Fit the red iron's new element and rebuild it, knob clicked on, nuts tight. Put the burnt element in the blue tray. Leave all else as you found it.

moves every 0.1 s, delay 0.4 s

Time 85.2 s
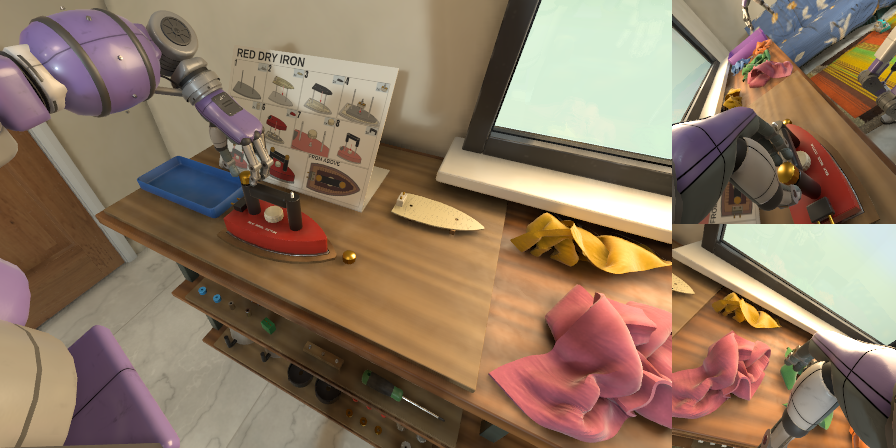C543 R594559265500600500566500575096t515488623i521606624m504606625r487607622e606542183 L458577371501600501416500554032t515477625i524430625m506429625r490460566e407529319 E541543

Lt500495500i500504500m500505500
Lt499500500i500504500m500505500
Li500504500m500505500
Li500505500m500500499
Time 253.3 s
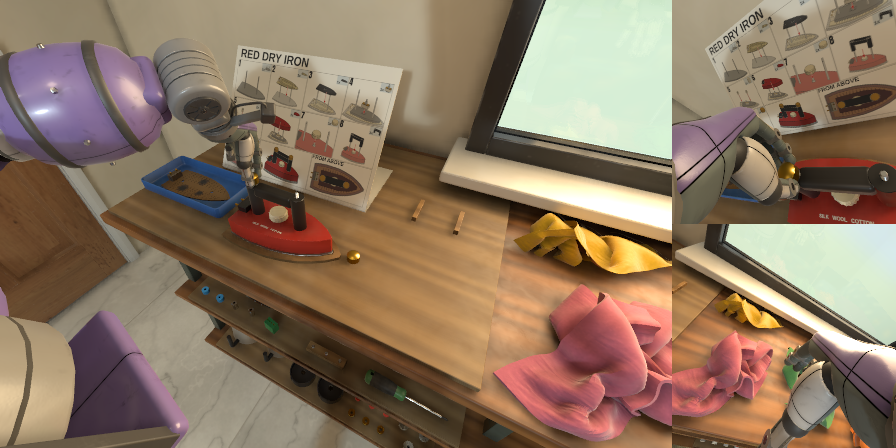C543 R594560265500600500566500575096t515488623i521606624m504606625r487607622e606543184 L461578371499600499494499400016t515470624i525439626m506438625r490459558e395535307 E541543

L500500500500552499500t501483495r500499499
L500500500500555500500
L500501500500555500500
L500500500500558500500
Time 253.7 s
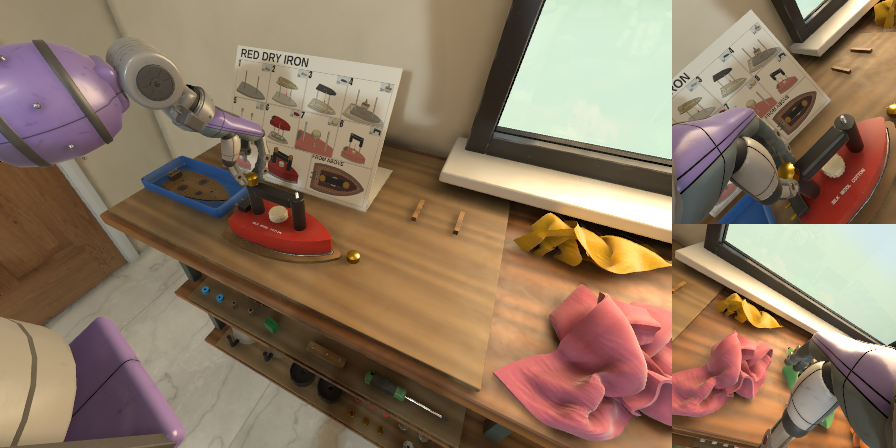C543 R594560265500600500566500575096t515488623i521606624m504606625r487607622e606543184 L460578371499600500427499432016t515470625i524439626m506438625r490458557e392536302 E541543

L500500500500559500500
Re500500501 L500500500500559500500e547483538
L500500500500558501500
L500500500501558501500
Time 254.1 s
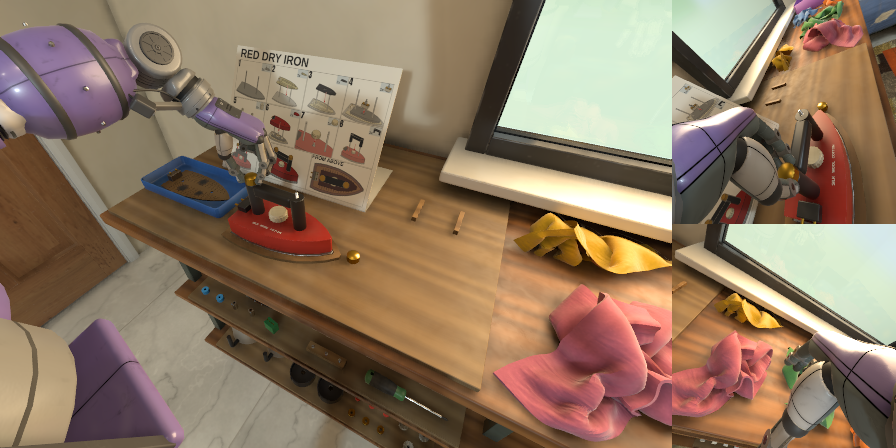C543 R594560265500600500566500575096t515488623i521606624m504606625r487607622e606543184 L460578371500600500400500501016t515470625i524439626m506438625r490457556e399532312 E541543

L500501500500559501500e545490521
L500500500500549501500t500489497i499506498m500504498
L500500500500526501500t500498500i500501500m500501500
Lt499501500i500499500m500499500
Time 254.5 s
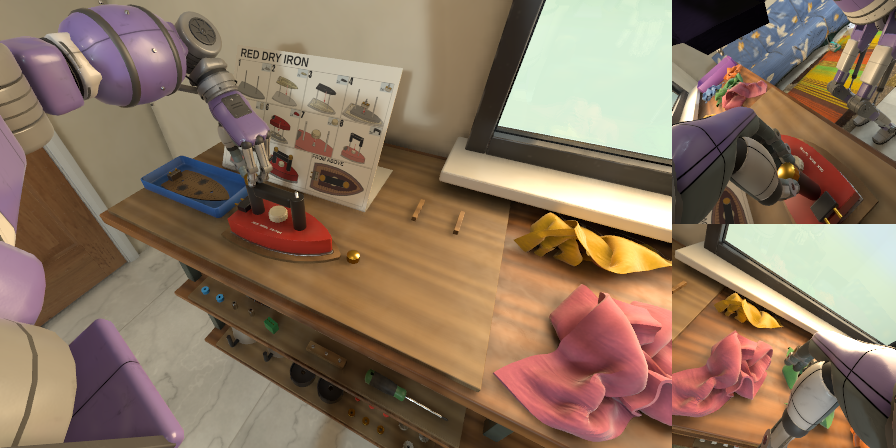C543 R594560265500600500566500575096t515488623i521606624m504606625r487607622e606543184 L460577371501600500433500574017t515470625i524439626m506438625r490457556e417525327 E541543

Lt499501500i500498500m500498500
Lt499501500i500498500m500497500
Lt500502500i500497500m500497500
Lt500507499i500492500m500493500r500501503
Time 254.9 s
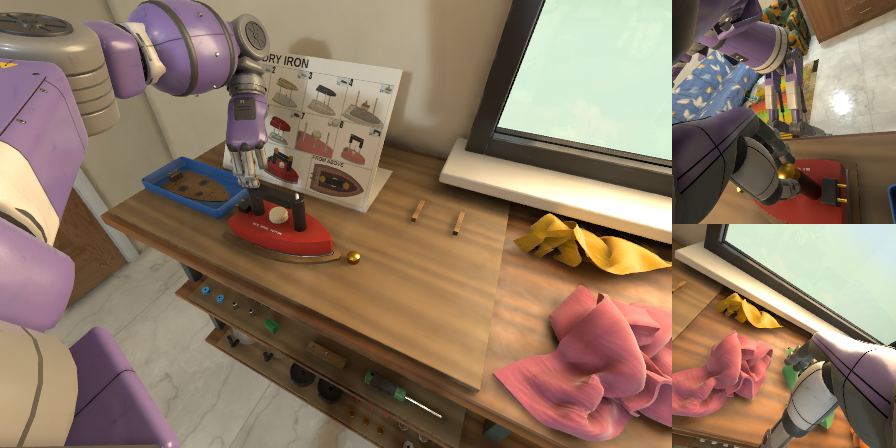C543 R594560265500600500566500575096t515488623i521606624m504606625r487607622e605543184 L460578371501600499491501600018t516471625i524439626m506439625r490457556e430523333 E541543

Lt500505500r500501505
Lt499503500r500501505
L500500500500498500500t499500500r500501506
L500500500500481500500r500501505
L500500500500459500500r500501504
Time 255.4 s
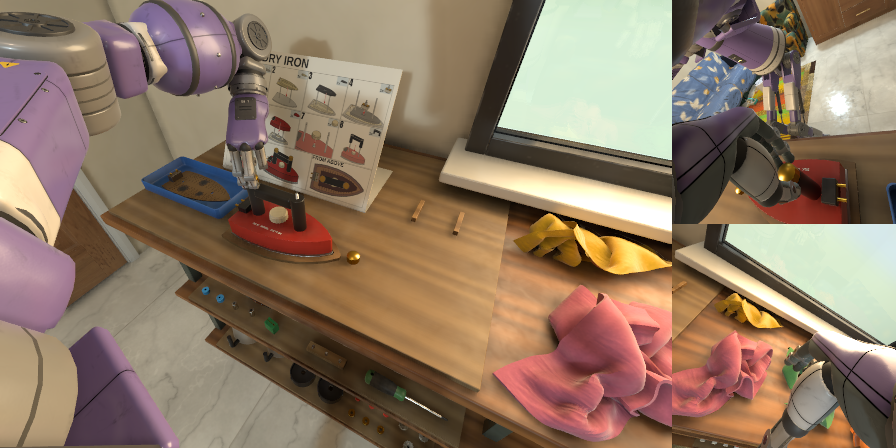C543 R594560265500600500566500575096t515488623i521606624m504606625r487607622e605543184 L460578371500600500492500600026t516475625i524434626m506434625r490457556e430523333 E541543

L499500500500445500500t500499500i500501500
L499500500500441500500
L500500500500442500500
L500500500500442499500r500500501
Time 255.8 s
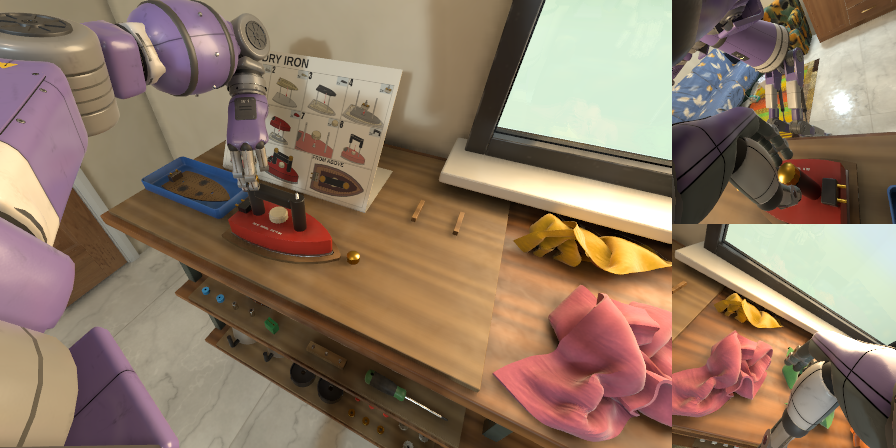C543 R594560265500600500566500575096t515488623i521606624m504606625r487607622e605543184 L461578371500600500483500598033t515478625i524429626m506430625r490459564e429524332 E541543

L500499500501442499500e456519460
Re500503503 L500499500501441499500e461523460
L500499500501443499500
L502500500501445498500
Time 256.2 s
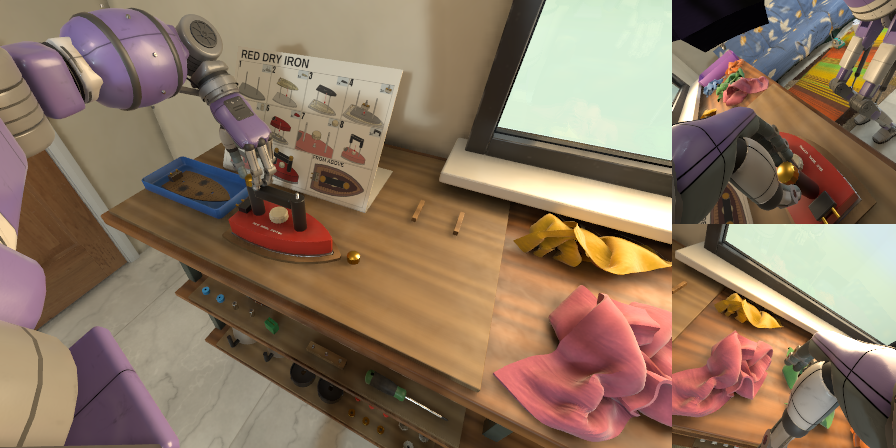C543 R594560265500600500566500575096t515488623i521606624m504606625r487607622e606543184 L460579371499600500417499556032t515477625i524430626m506430625r490459565e412527323 E541543

L500501499500448499500e484510476
Re501497497 L500499500501450499500
L500499500501449499500
L501500500500449500500
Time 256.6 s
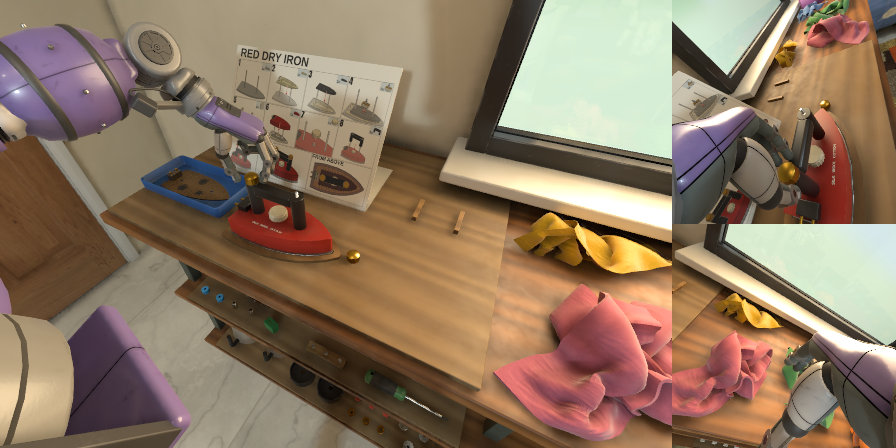C543 R594559265500600500566500575096t515488623i521606624m504606625r487607622e606544184 L460578372499600500403499477032t515477625i524430626m506430625r490459566e396534308 E541543

L501500500500446500500
L501500501500444500500
L500500501500443500500
L500500500500442501500
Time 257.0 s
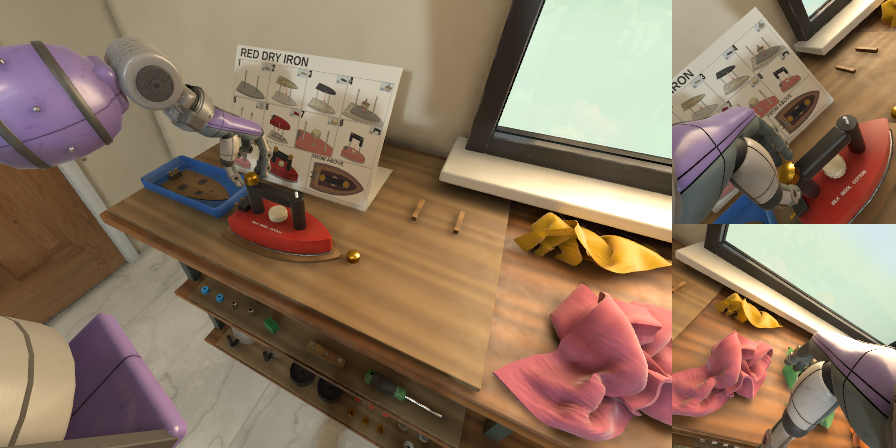C543 R594559265500600500566500575096t515488623i521606624m504606625r487607622e606543184 L460578371500600500442500418032t515477625i524430626m506430625r490459566e391536301 E541543

L500500500500440501500
Re500500499 L500501500500441501500e543483537
L500501500499442501500t500496500i500505500m500503500
L500499500499443501500t500494500i500507500m500505500e542484526
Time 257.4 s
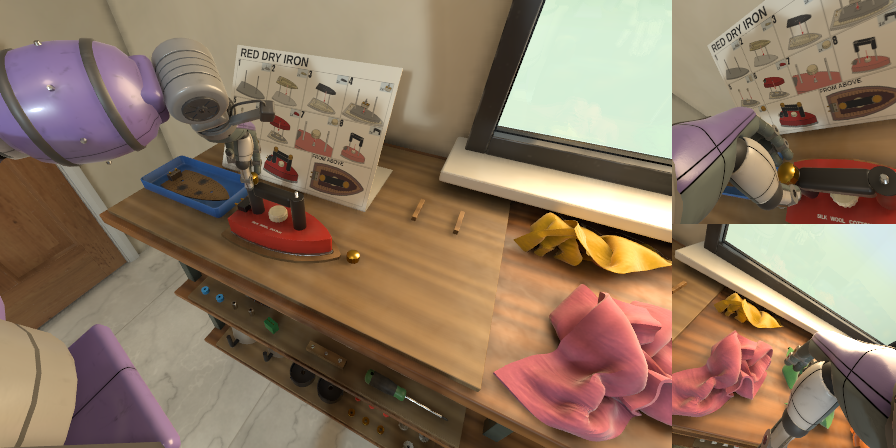C543 R594559265500600500566500575096t515488623i521606624m504606625r487607622e606543184 L460578371501600500516499401032t515477625i524430626m506430625r490459566e397532310 E541543

L500501498498448501500i500507500e538482520
L500499499499466501500t500494500i500507500m500505500
Lt500498500m500505500
Lt500500499i499502499m500505500
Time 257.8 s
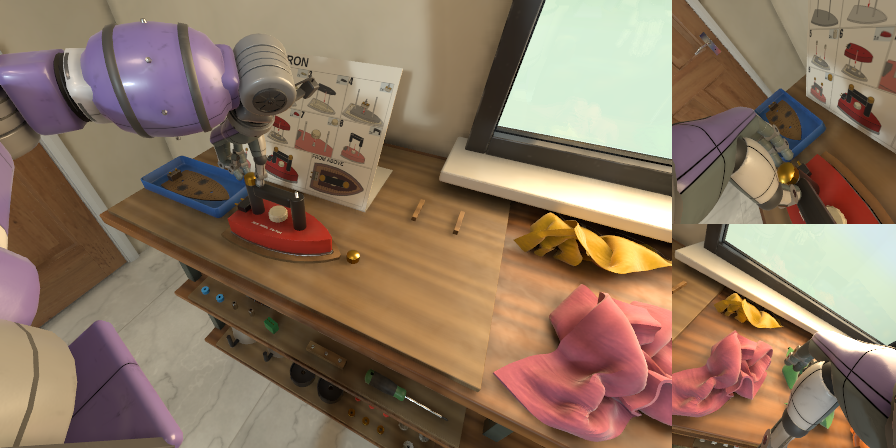C543 R594560265500600500566500575096t515488623i521606624m504606625r487607622e606543184 L460578372501600501584499446031t515476625i524431626m506430625r490459566e414526324 E541543

L500500500i499501499m500505500
L500500500500502500500t501496499i499505499m500501500
L500500500500506500500t501489498i499508498m500502498r500500499
L500500500500524500500t502484496i499510497m500505497r500500497
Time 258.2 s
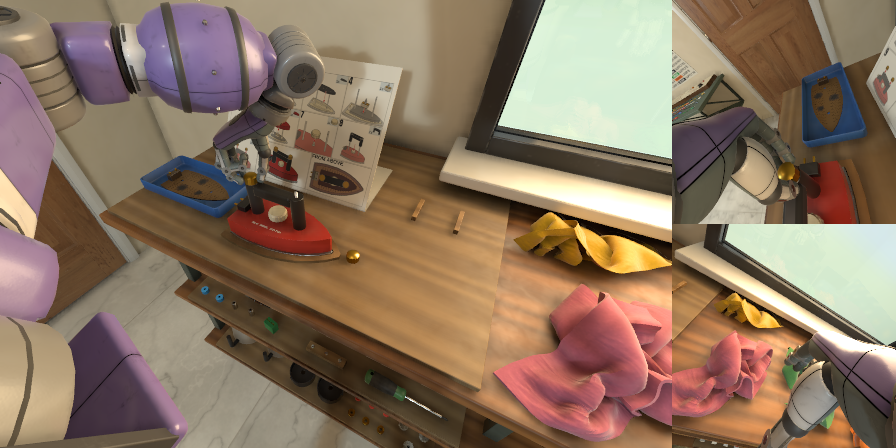C543 R594559265500600500566500575096t515488623i521606624m504606625r487607622e606543184 L460578371500600500600500493020t515472625i525438627m506436625r490459566e423521330 E541543

L500500500500544500500t501485496e472506484
L501500500500556500500t501485496m500506498r500500497
L501500500500559500500t501483495i498510497r500500497
L500500500500559500500t502482495i498511497m500507497
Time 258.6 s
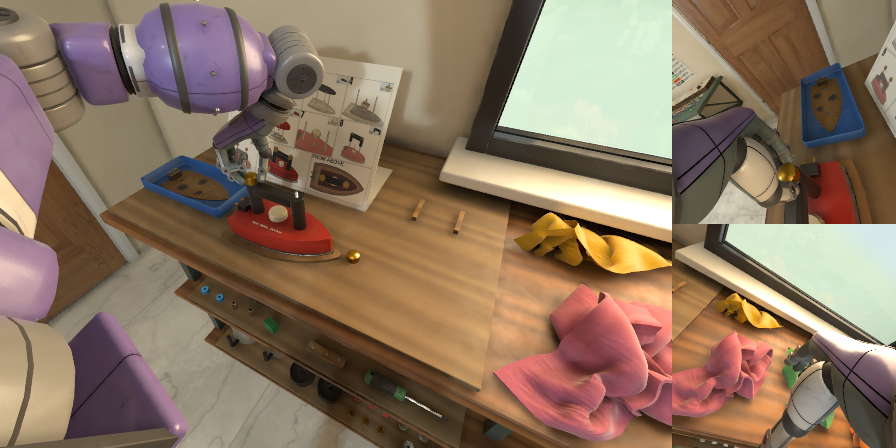C543 R594559265500600500566500575096t515488623i521606624m504606625r487607622e606543184 L460578371500600500599500490018t515472624i524439626m506438626r490459566e423521329 E541543

L500500500500558500500t502482495m500508497r500500497
L500500500500559500500r500500497
L500500499500558499500
L500500499500556499500r500499497e479511470
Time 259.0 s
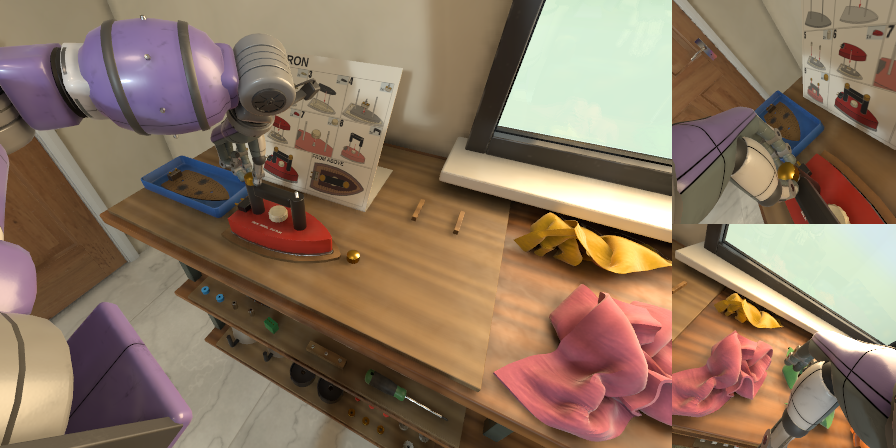C543 R594559265500600500566500575096t515488623i521606624m504606625r487607622e606543184 L460578371500600500568500427017t514470624i525439626m506438625r490459562e409526321 E541543

L500500499500553499500
L500500499500551499500i497512495
L501500499500551499500r500499499
L501500499500552500500
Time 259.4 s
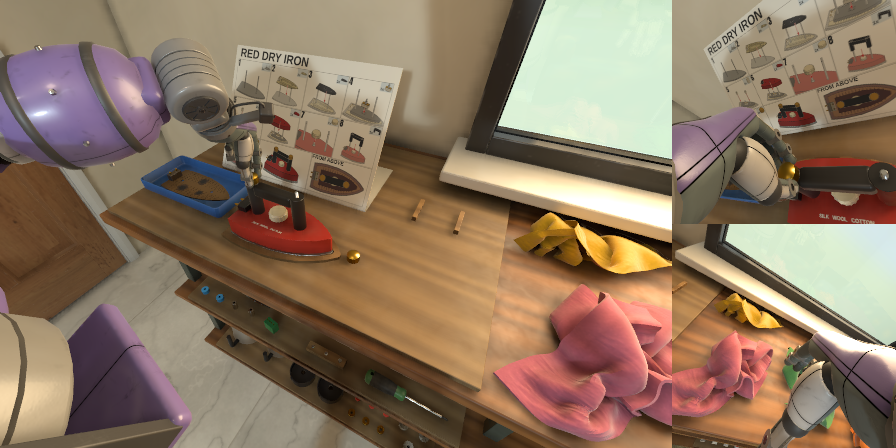C543 R594559265500600500566500575096t515488623i521606624m504606625r487607622e606543183 L460578371499600499493499400016t515470624i525439626m506438625r490459559e395536306 E541543

L501500499499553500500t497482495i497513496r499499499
L500500499500547500500
L500500499500530499500t494483495i498512497m500506497
Lt493484494
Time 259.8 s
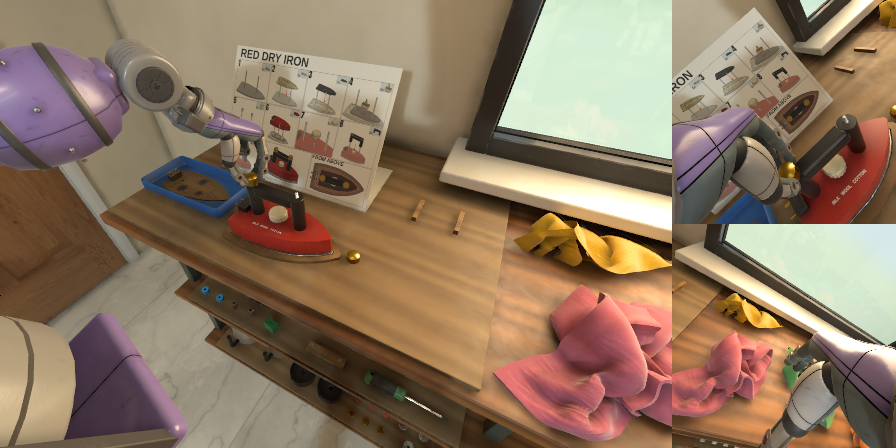C543 R594560265500600500566500575096t515488623i521606624m504606625r487607622e606543183 L460578371500600500428500431016t518470625i525438626m506439625r490458557e392537302 E541543

L500499499500502500500t492482494i498513496m500506497
hold
Lt492483494
L500500499500506501500t492479492i498514495m500508496
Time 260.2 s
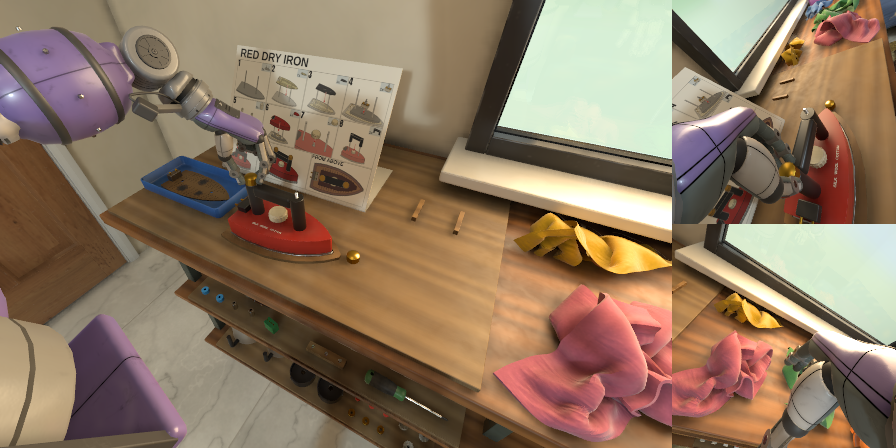C543 R594560265500600500566500575096t515488623i521606624m504606625r487607622e606543183 L460578371500600500401500484016t520470625i524438626m506440625r489457556e396533309 E541543

L500500499500522501500t492477492i498515495
L500500499500531500500
L500500500500523500500t492478492m501509496
Lt491478492
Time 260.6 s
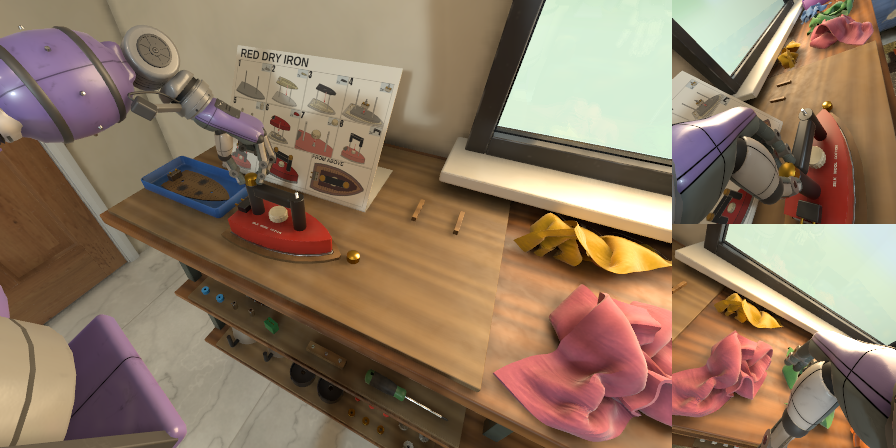C543 R594560265500600500566500575096t515488623i521606624m504606625r487607622e606543183 L460578371501600500401501486016t519470625i524438627m505440625r489457556e397533309 E541543

hold
hold
L500500499499518501500t490478491
L500500499499533501500
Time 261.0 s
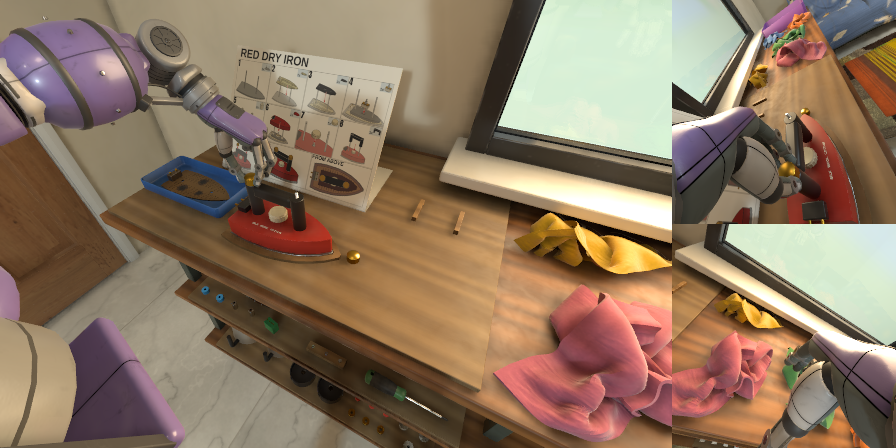C543 R594560265500600500566500575096t515488623i521606624m504606625r487607622e606543183 L460578371501600500401500517015t519469625i525439626m505440625r489457556e402531315 E541543

L501500499500527500500
L500500499500511500500
Lm501506497
hold
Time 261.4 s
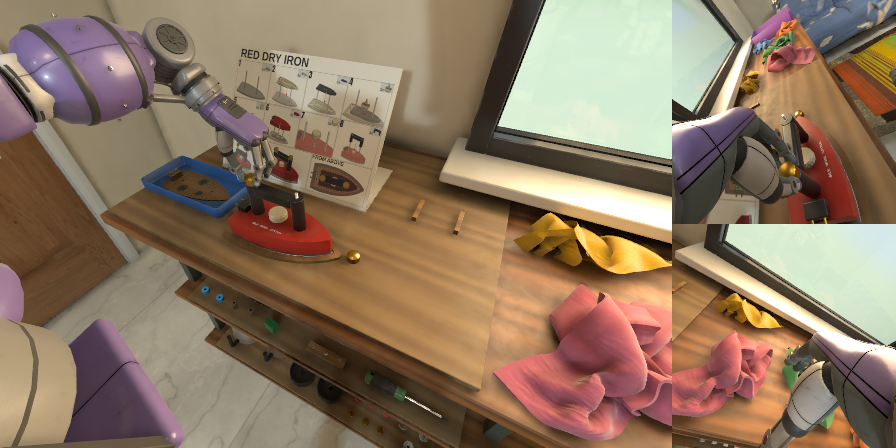C543 R594560265500600500566500575096t515488623i521606624m504606625r487607622e606543184 L460578372500600500405500532015t519469625i525439627m505440625r489457556e404530317 E541543

L500500498500504501500
L499500498500518501500t506483495i496516494m500506497
L498500499500531501500t513483495i496514495m499506497
Re500500501 L498500500500524501500t513486496e520492514
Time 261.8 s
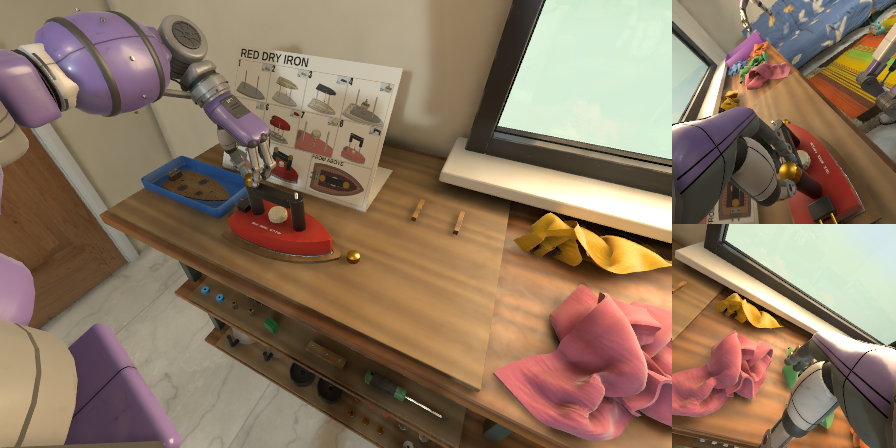C543 R594560265500600500566500575096t515488623i521606624m504606625r487607622e606543183 L461578372501600500412501547013t508468623i525438627m506441625r489457556e409528321 E541543

L498501499500511501500
Lt511483494i497517494m500504498
L496501499
hold
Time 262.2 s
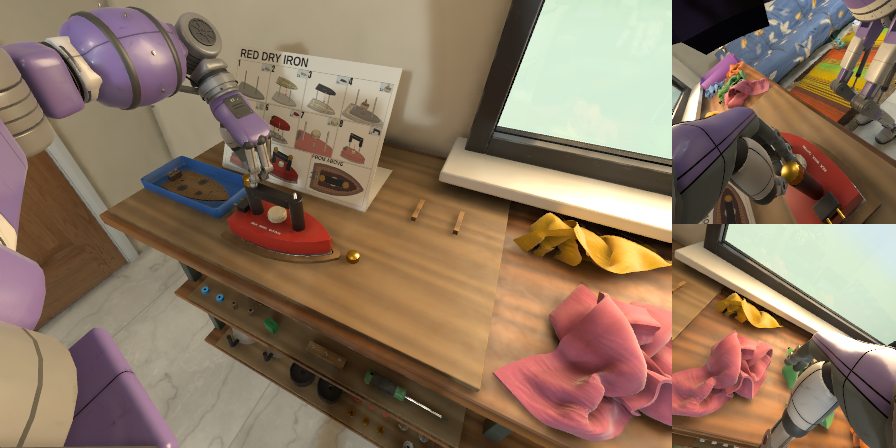C543 R594560265500600500566500575096t515488623i521606624m504606625r487607622e605543183 L461578371501600500428501569005t505462621i525438627m506445623r489457556e414527325 E541543

Lt511484495m500503499
Lt510492498i497511496m500498500r501501502
Lt509507502i499499499m500488503r501501505
Lt509517503i499491499m500482503r501503507
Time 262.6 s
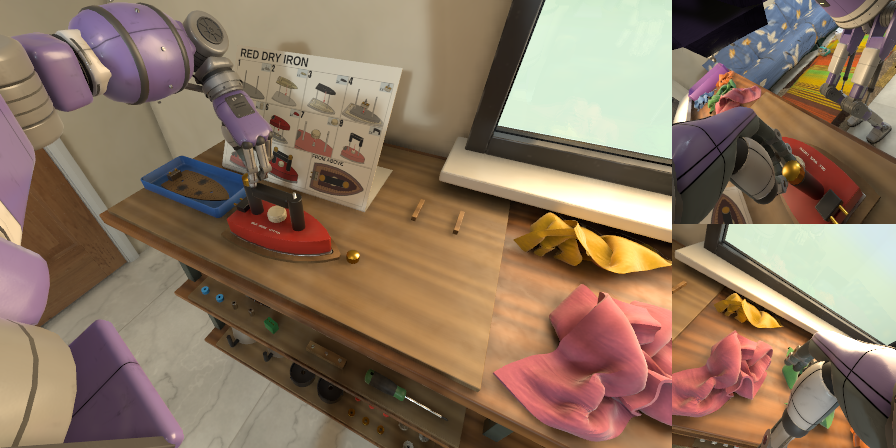C543 R594559265500600500566500575096t515488623i521606624m504606625r487607622e605543183 L461577371501600500431501573002t506460621i525439627m506447622r489457556e417525326 E541543

Lt510518503i500490499m501482503r500503507
Lt510515502i499490499m500491501r500501506
Lt504506501i499496500
Lt500501500
Lt498498500i500501500
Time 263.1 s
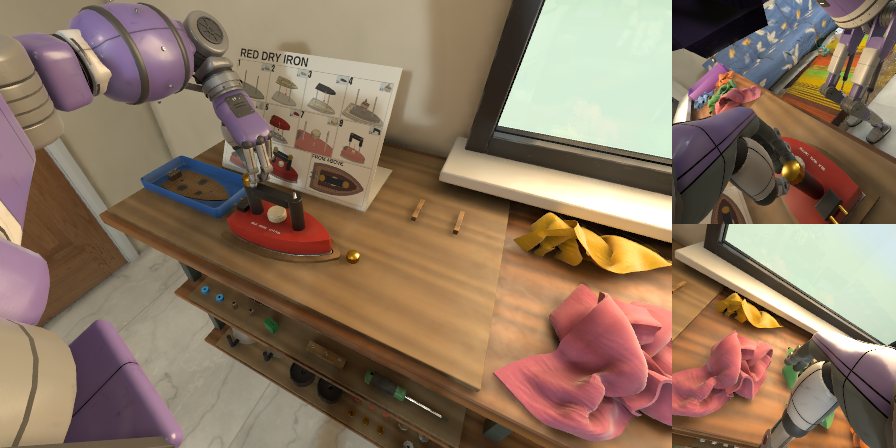C543 R594560265500600500566500575096t515488623i521606624m504606625r487607622e605543183 L461577371500600500431500573016t508468623i524436626m506437624r490459560e417525326 E541543

L500500500
hold
hold
L500483500500498500500
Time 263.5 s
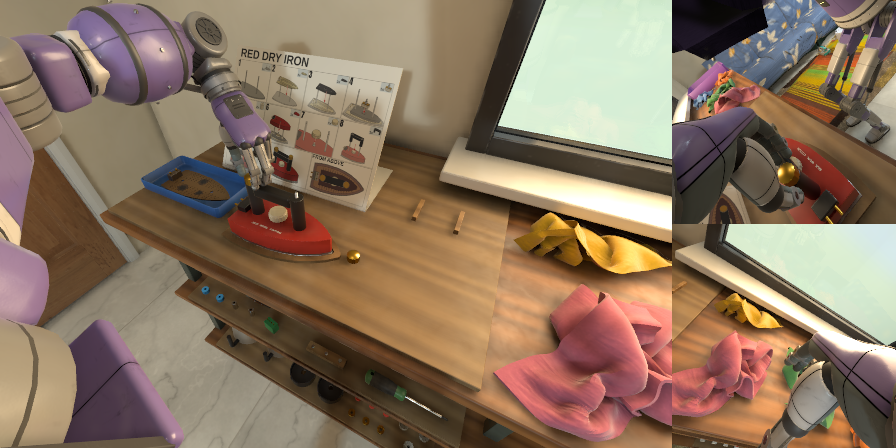C543 R594559265500600500566500575096t515488623i521606624m504606625r487607622e606543183 L460578371500600500431500572037t516480625i523427626m506428625r490460566e416525326 E541543

L501466499500495500500
L506460497500489500500
L511466494500484500500
L519474491500481500500
L526482488500480500500
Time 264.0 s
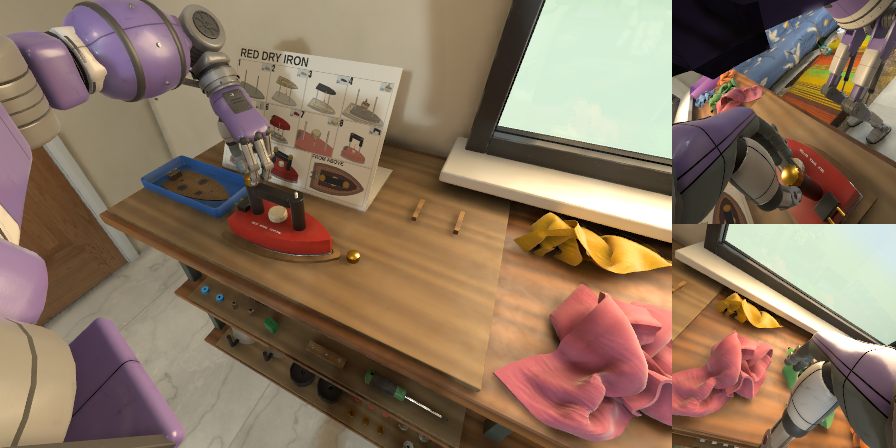C543 R594559265500600500566500575096t515488623i521606624m504606625r487607622e606543183 L461573371500600500429500571036t515479625i524428625m506428625r490460566e416525326 E541543

L531491486499480499500
L532498485499480499500
L532505485500480499500
L532510485500480500500
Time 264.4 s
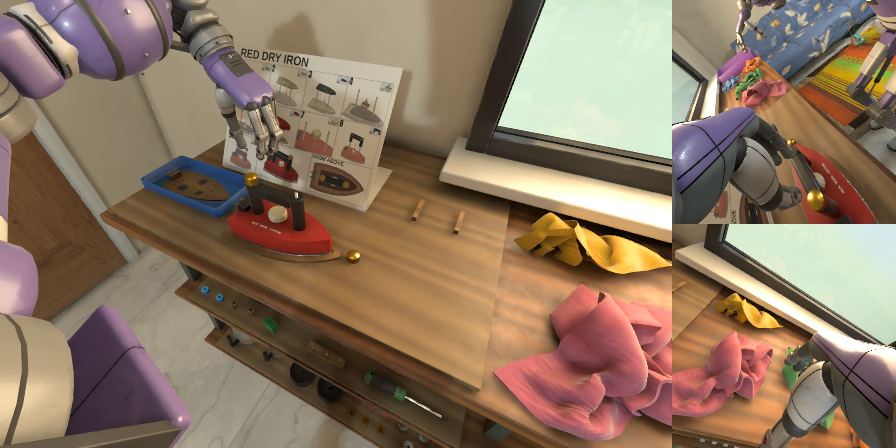C543 R594559265500600500566500575096t515488623i521606624m504606625r487607622e606543184 L466560368500600501415499553036t515479625i524428625m506428625r490460566e412524323 E541543

L531514485500480499500
L530517486500480499500
L528520487500480499500
L527522487500480500500
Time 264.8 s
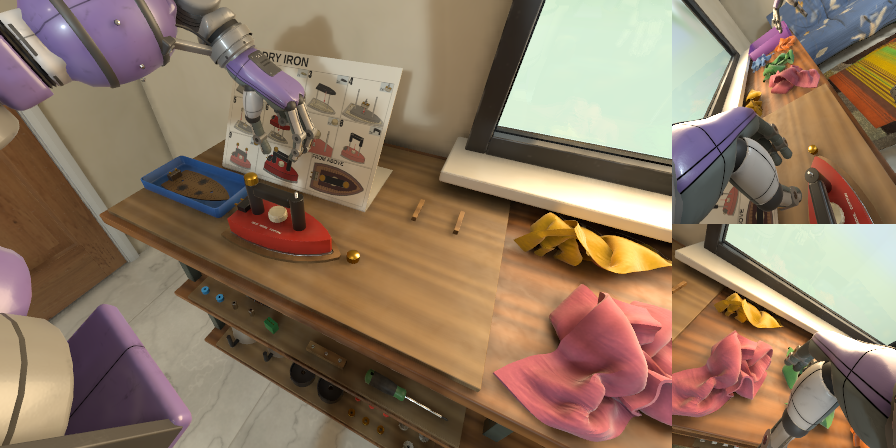C543 R594559265500600500566500575096t515488623i521606624m504606625r487607622e606543184 L479560362500600500404500527036t515479625i524428625m506428625r490460566e408525320 E541543

L525524488500480500500
L524526488500480500500
L522528489500480499500
L521530490500480499500
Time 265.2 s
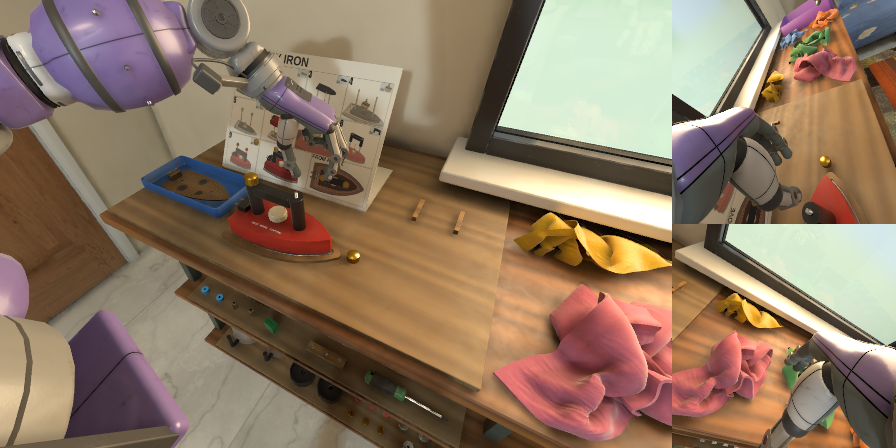C543 R594559265500600500566500575096t515488623i521606624m504606625r487607622e606543184 L491567356500600500400500498036t515479625i524428625m506428625r490460566e406527319 E541543

L518531492500480499500
L515532493500480500500
L512533494500480500500
L510534495500480499500e516500512
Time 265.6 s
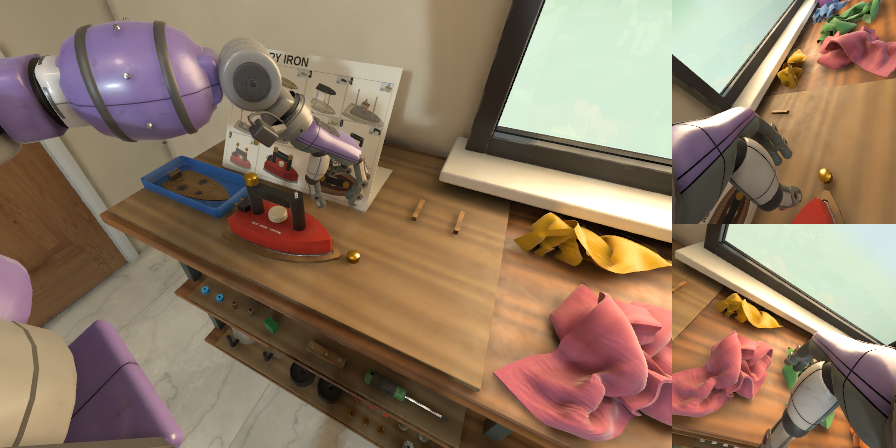C543 R594559265500600500566500575096t515488623i521606624m504606625r487607622e606543184 L501578352500600500405500470036t515479625i524428625m506428625r490460566e408528320 E541543

L506530497501484499500
L503522499501489499500
L501513499500494500500
hold
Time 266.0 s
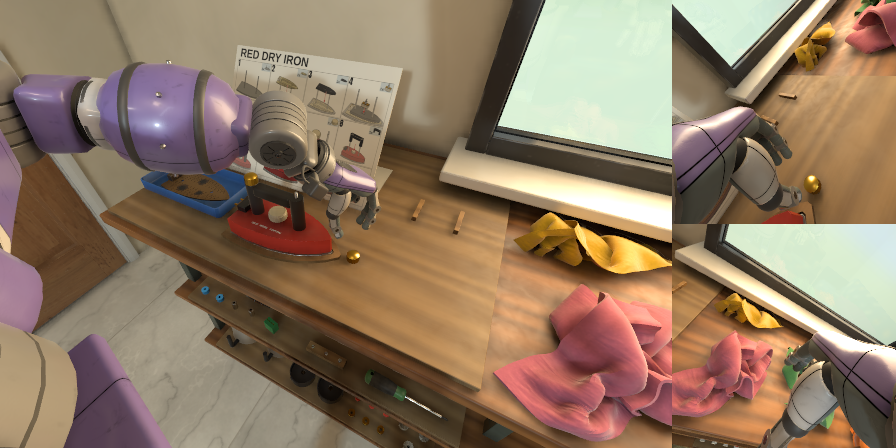C543 R594559265500600500566500575096t515488623i521606624m504606625r487607622e606543184 L507591349499600499417499445036t515479625i524428625m506428625r490460566e413529324 E541543

hold
hold
L498510501
L498520501t500496500i500502500m500503500
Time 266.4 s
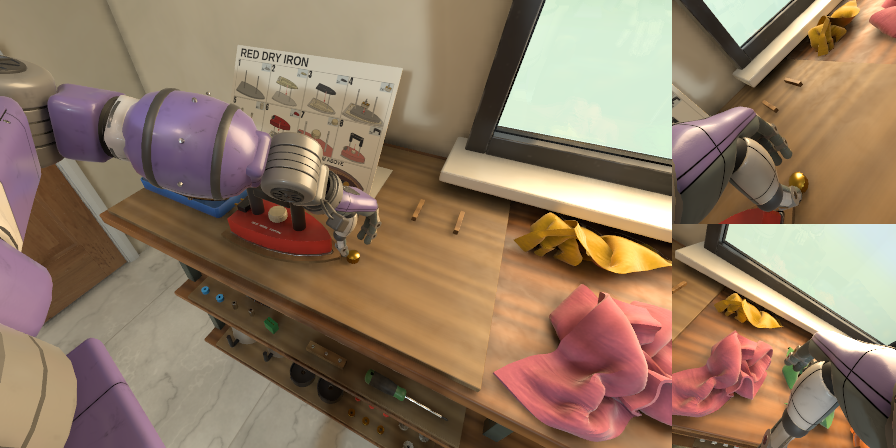C543 R594559265500600500566500575096t515488623i521606624m504606625r487607622e606543184 L508599348500600500425500434036t515479625i524428625m506428625r490460566e417529327 E541543

L499521500t500494500i500504500m500505500
L499515500i500504500
L500508500t500495500i500504500m500505500
L500503500t500495500i500504500m500505500
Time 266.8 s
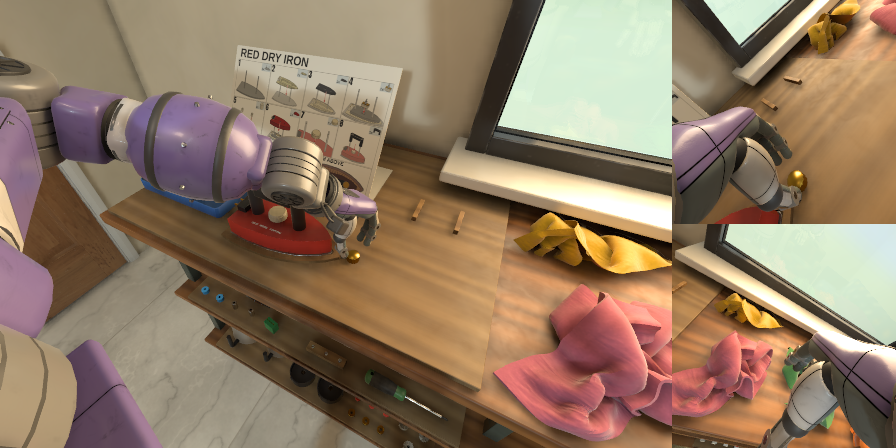C543 R594559265500600500566500575096t515488623i521606624m504606625r487607622e606543184 L508602348500600500425500434035t515479625i524428625m506428625r490460566e417530327 E541543

Lt500495500i500504500m500505500
Lt500495500i500504500m500505500
Lt500500499i500505500m500500499
Li500505500m500499499
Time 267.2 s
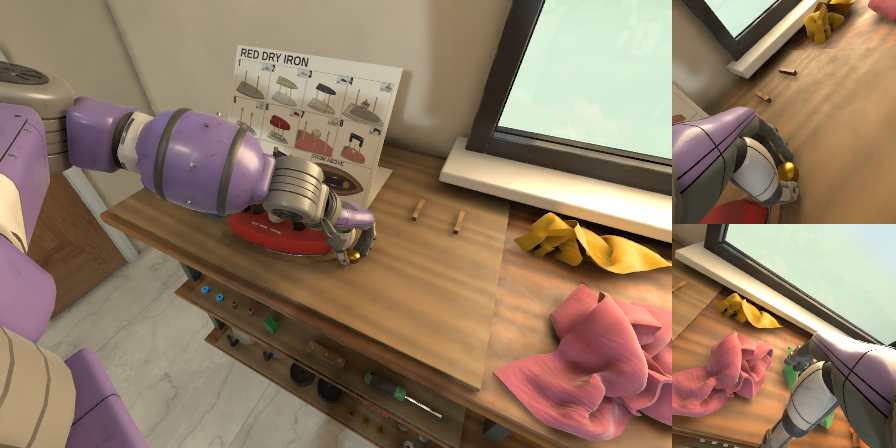C543 R594559265500600500566500575096t515488623i521606624m504606625r487607622e606543184 L508607348500600500425500434024t515472625i524433625m506434625r490460566e419531328 E541543

Lt500493498i500501499m500503498
Lt501485497i499502499m500507499r500500498
Lr500500497
Li499505499m500507498
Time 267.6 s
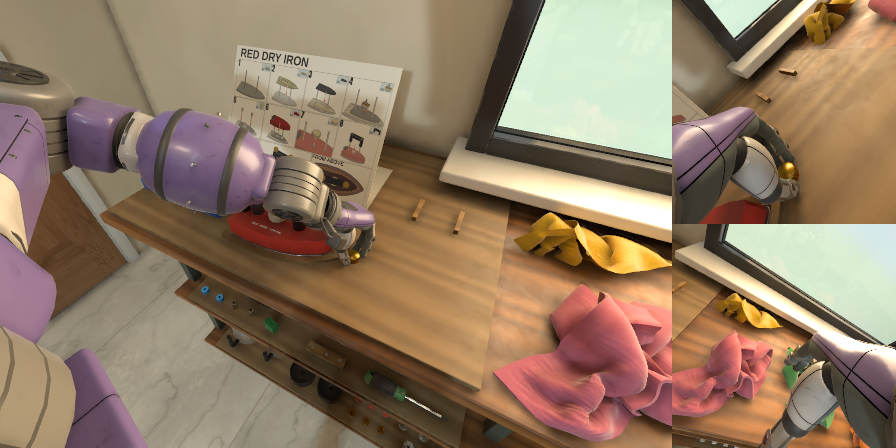C543 R594559265500600500566500575096t515488623i521606624m504606625r487607622e606543184 L508607348500600500425500434020t515471625i524437626m506436625r490460566e419531328 E541543

Lt501487496i499507498m500508497r500500497
L500497500r500500497
L499490501t500486496
L496475502r500500497
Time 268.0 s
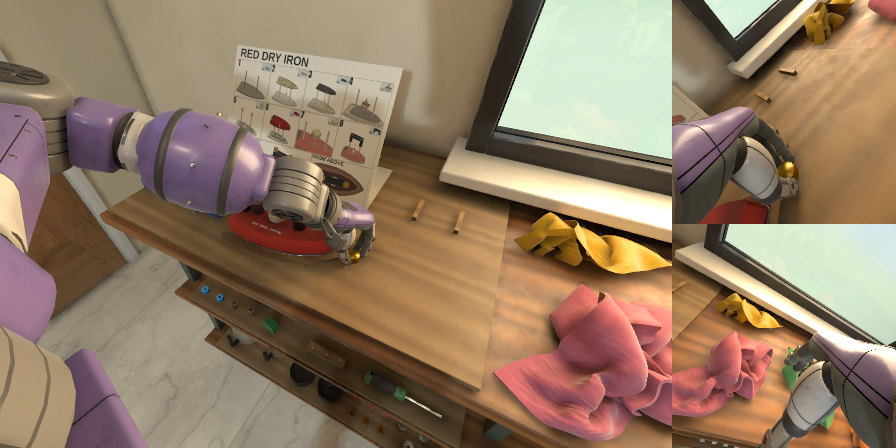C543 R594559265500600500566500575096t515488623i521606624m504606625r487607622e606543184 L508607348500600500425500434017t516469625i524436626m506436626r490460564e419531328 E541543

L492461504
L484451507t501485495m500508496r500499497
L477449509t501483495i499507498m500509496
L471448512t501482494i499508497m500510495r500499498
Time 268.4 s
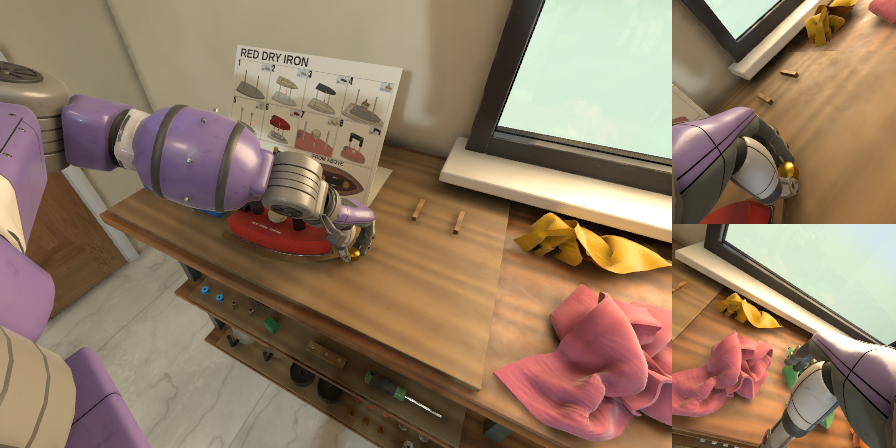C543 R594559265500600500566500575096t515488623i521606624m504606625r487607622e606543183 L507604348500600500425500434017t516469625i524437625m506437626r490460561e418531327 E541543

L467452513m500510496r500499498
L464458515
L462464516
L469482513
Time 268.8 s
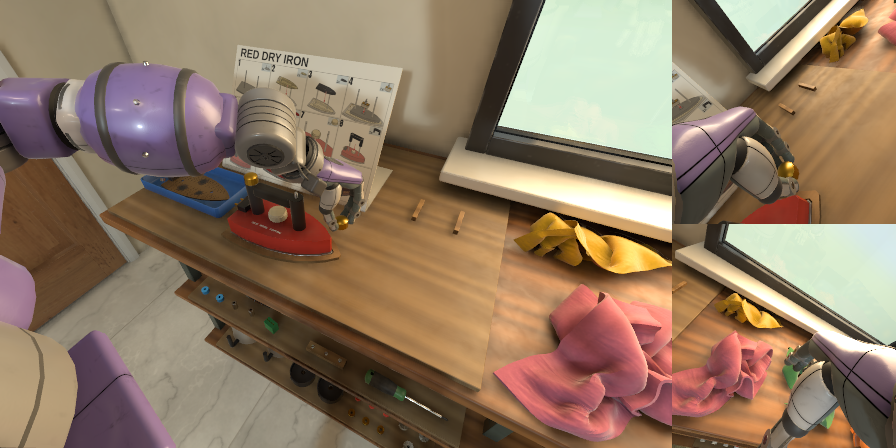C543 R594559265500600500566500575096t515488623i521606624m504606625r487607622e606543183 L500585351500600500425501434017t516469625i524437625m506437625r490459558e409529321 E541543

L480499509
L491506504e496506495
hold
hold
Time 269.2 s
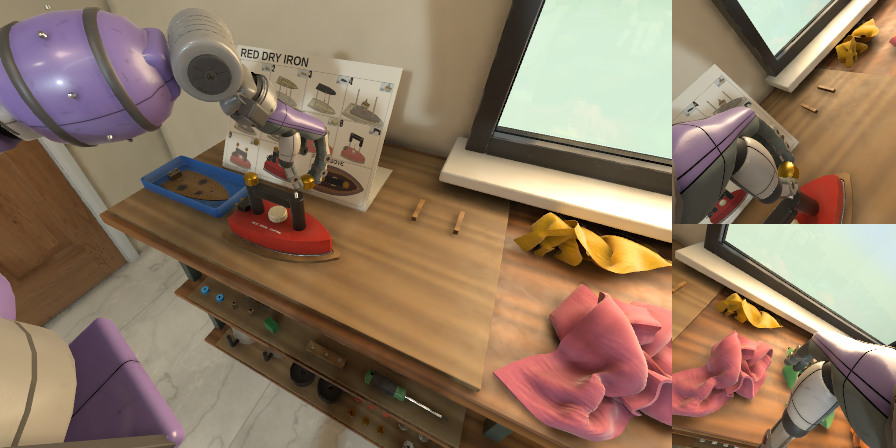C543 R594559265500600500566500575096t515488623i521606624m504606625r487607622e606543183 L486568358501600500425501434016t516469625i524437625m507437625r490458556e400531313 E541543

L500499500
L500501500
L500507500501500501500
L500513500
